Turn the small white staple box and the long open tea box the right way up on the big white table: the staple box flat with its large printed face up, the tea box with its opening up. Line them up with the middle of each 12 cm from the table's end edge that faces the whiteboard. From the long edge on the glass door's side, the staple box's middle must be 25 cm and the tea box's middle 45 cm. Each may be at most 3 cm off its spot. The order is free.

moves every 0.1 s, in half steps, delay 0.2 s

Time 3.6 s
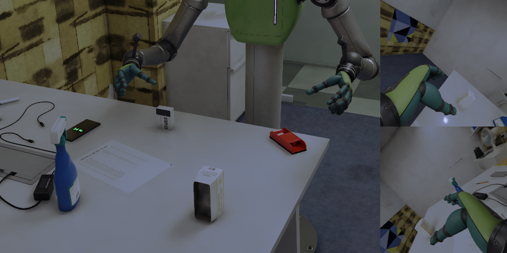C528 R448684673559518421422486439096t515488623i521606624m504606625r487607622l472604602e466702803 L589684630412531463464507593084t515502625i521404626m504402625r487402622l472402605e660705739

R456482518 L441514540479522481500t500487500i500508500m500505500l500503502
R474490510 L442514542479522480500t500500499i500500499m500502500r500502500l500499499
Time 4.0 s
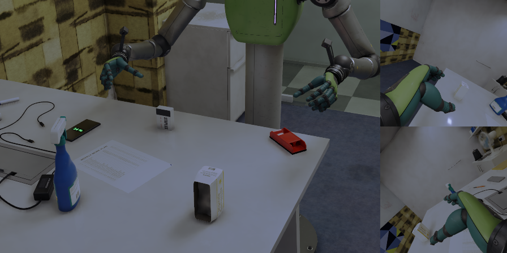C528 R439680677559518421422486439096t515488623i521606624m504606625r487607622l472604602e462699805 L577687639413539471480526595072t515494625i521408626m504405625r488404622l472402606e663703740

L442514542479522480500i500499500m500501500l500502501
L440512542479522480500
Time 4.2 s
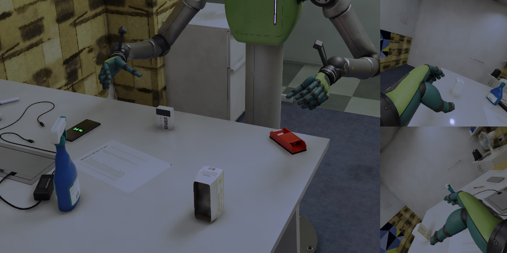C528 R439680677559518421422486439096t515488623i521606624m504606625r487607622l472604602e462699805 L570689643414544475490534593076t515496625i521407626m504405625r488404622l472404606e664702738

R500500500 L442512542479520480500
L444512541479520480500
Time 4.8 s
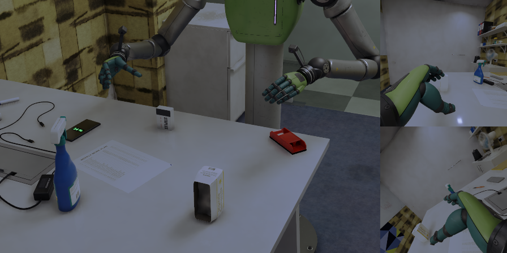C528 R439680677559518421422486439096t515488623i521606624m504606625r487607622l472604602e462699805 L551694658421559482522555581081t515501624i521405625m504405625r488405622l472404607e664702731

L442514542479522480500e487496454
L442512542481522479500
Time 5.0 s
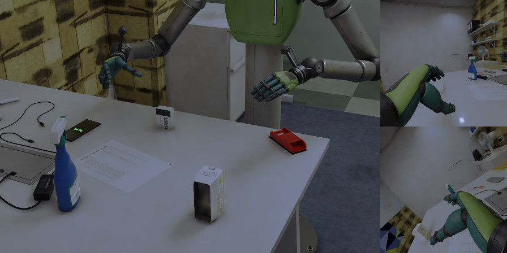C528 R439680677559518421422486439096t515488623i521606624m504606625r487607622l472604602e462699805 L545696662424563484533559574081t515501624i521405625m504406625r488405622l472404607e662702726

L441512544481522479500
L443514544479520481500
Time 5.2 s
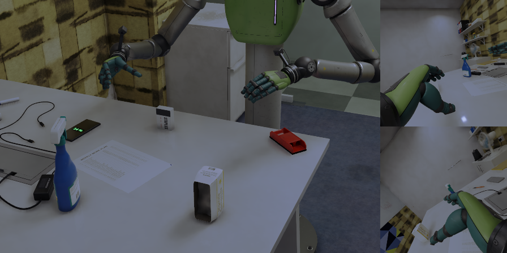C528 R439680677559518421422486439096t515488623i521606624m504606625r487607622l472604602e462699805 L538697667428568485544561566081t515501624i521405625m504406625r488405622l472404607e660702721

L442514542479522481500
L440512542479522480500
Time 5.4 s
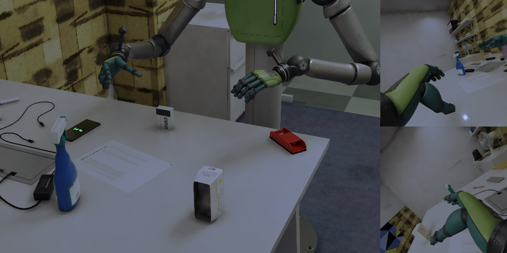C528 R439680677559518421422486439096t515488623i521606624m504606625r487607622l472604602e462699805 L532699672432572485553562557081t515501624i521405625m504406625r488405622l472404607e657703717

L441512544479522480500
L441514544479522480500
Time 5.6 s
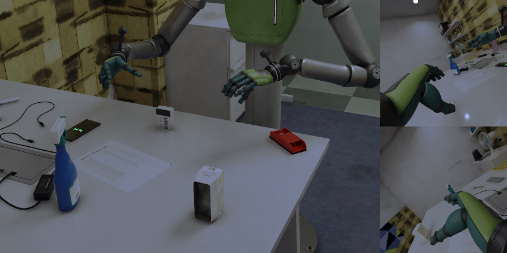C528 R439680677559518421422486439096t515488623i521606624m504606625r487607622l472604602e462699805 L526701676437576484563562547081t515501624i521405625m504406625r488405622l472404607e652703712

L440514542479522480500
L441514544481520479500
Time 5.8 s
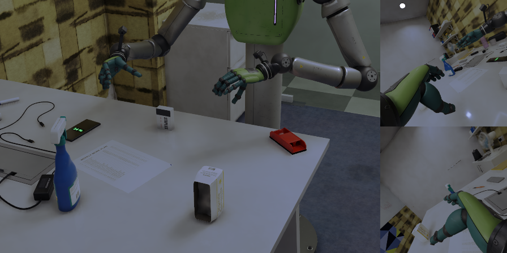C528 R439680677559518421422486439096t515488623i521606624m504606625r487607622l472604602e462699805 L519702681442579482571560536081t515501624i521405625m504406625r488405622l472404607e646704707

L439514547481520479500
L439514545479522480500
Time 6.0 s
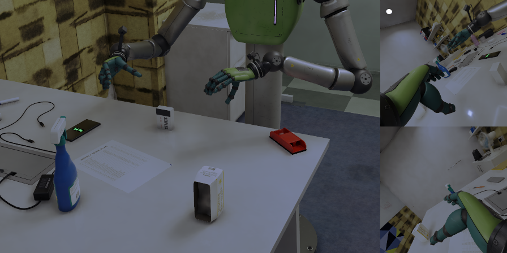C528 R439680677559518421422486439096t515488623i521606624m504606625r487607622l472604602e462699805 L513704686447582481578557526081t515501624i521405625m504406625r488405622l472404607e639704703

L441514544479522480500
L441514544479522480500
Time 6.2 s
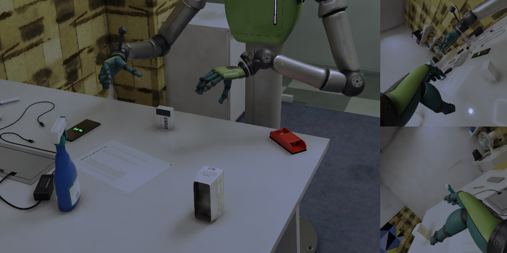C528 R439680677559518421422486439096t515488623i521606624m504606625r487607622l472604602e462699805 L507706691452585478584552515081t515501624i521405625m504406625r488405622l472404607e631704699

L441512544479522481500
L439514545479522481500
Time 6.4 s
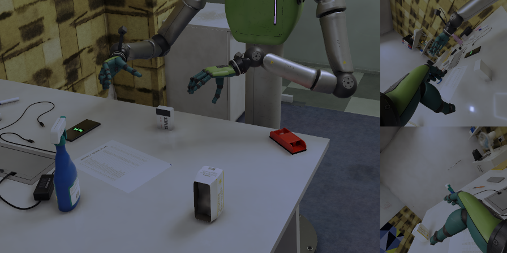C528 R439680677559518421422486439096t515488623i521606624m504606625r487607622l472604602e462699805 L500707695457586474589546504081t515501624i521405625m504406625r488405622l472404607e623703696

L441516546481522479500e416480474
L441516546481522479500e413476477
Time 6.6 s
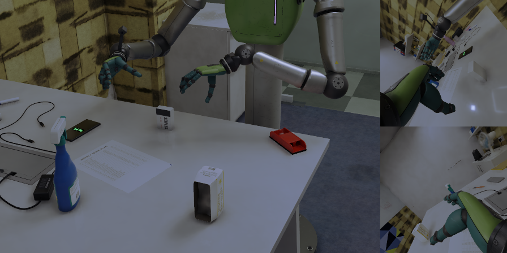C528 R439680677559518421422486439096t515488623i521606624m504606625r487607622l472604602e462699805 L494709700461587471592539493081t515501624i521405625m504406625r488405622l472404607e614702693

L443518544479520480500e416476487
L443522546479520480500
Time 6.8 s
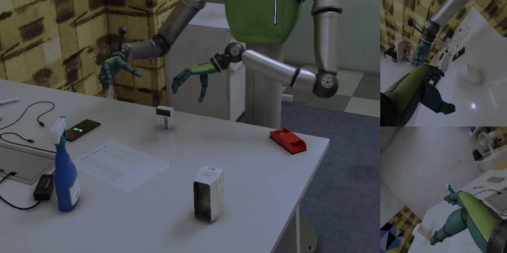C528 R439680677559518421422486439096t515488623i521606624m504606625r487607622l472604602e462699805 L488711705466588467594530482081t515501624i521405625m504406625r488405622l472404607e605699691

L443524546481522481500e416468493
L444524543481522481500e417452483
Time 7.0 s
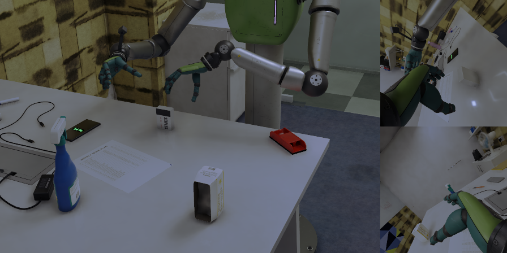C528 R439680677559518421422486439096t515488623i521606624m504606625r487607622l472604602e462699805 L482713709470587462594521473081t515501624i521405625m504406625r488405622l472404607e595697690

L451524537482518483500e423452489
L462522531485514486500
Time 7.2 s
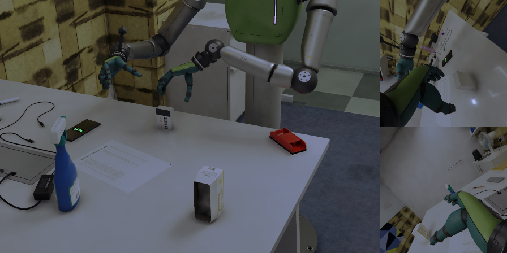C528 R439680677559518421422486439096t515488623i521606624m504606625r487607622l472604602e462699805 L475716714473587458593511464081t515501624i521405625m504406625r488405622l472404607e586692688

L474516523490512488500
L485508511494508496500
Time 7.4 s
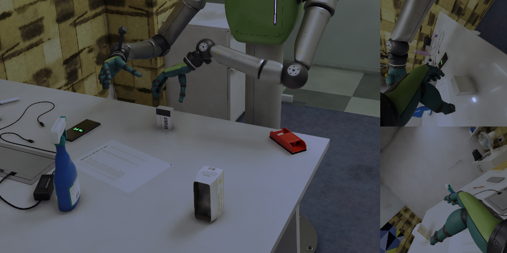C528 R439680677559518421422486439096t515488623i521606624m504606625r487607622l472604602e462699805 L471719717476585454591503458081t515501624i521405625m504406625r488405622l472404607e578688689

L495504504
L501500502500500500500
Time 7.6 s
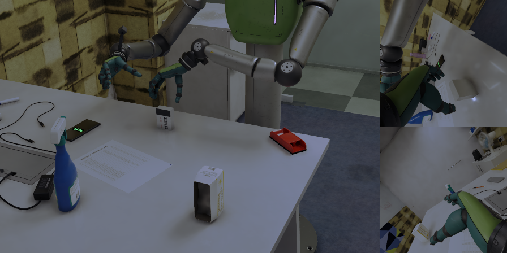C528 R439680677559518421422486439096t515488623i521606624m504606625r487607622l472604602e462699805 L469720718476585452590500456081t515501624i521405625m504406625r488405622l472404607e576687689

hold
hold
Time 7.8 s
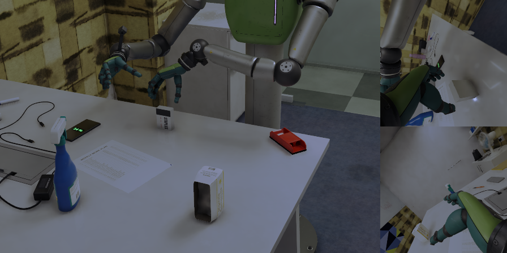C528 R439680677559518421422486439096t515488623i521606624m504606625r487607622l472604602e462699805 L469720719476585452589500455081t515501624i521405625m504406625r488405622l472404607e576687690

L499510496
L498526492t500499500
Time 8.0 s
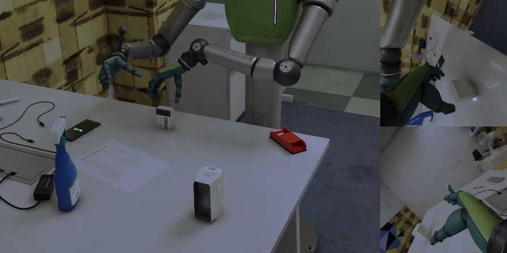C528 R439680677559518421422486439096t515488623i521606624m504606625r487607622l472604602e462699805 L469720719476585452590500455081t515501624i521405625m504406625r488405622l472404607e576687690

L498542488t500498500r500503500l500503501
L498552486t500493501i500503501m500502500
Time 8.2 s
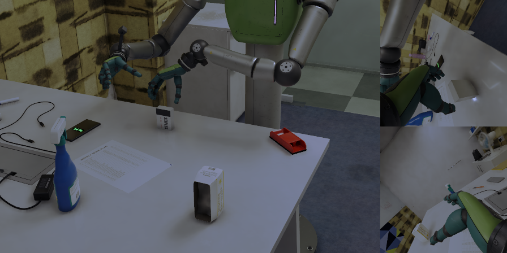C528 R439680677559518421422486439096t515488623i521606624m504606625r487607622l472604602e462699805 L469722718476585452590500455080t515501624i521405625m504406625r488405622l472404607e576688690

L498550486t500498500i500503500m500503500l500502501
L499540490t500497500i500501500m500501500
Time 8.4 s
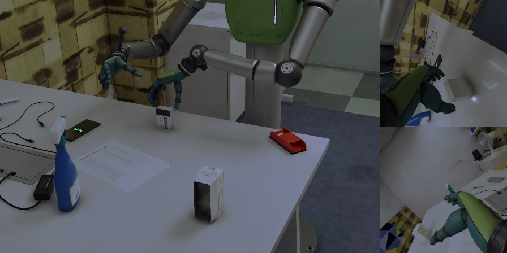C528 R439680677559518421422486439096t515488623i521606624m504606625r487607622l472604602e462699805 L469728716476585452590500455078t515499624i521405626m504406625r488407622l472407608e577689691

L501526496t500496500i500502500m500501500r500501500
L500510500t500501500i500499500
